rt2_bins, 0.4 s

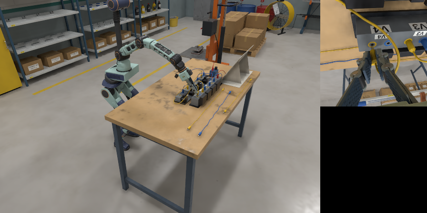R 803 -230 119, 57 4 -82, -7 100 0, 13. Base. Camera 1190 -1734 944, -35 77 -53, 92 40 -2

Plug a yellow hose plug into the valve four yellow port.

0 128 128 120 128 128 128 255 128 128 128
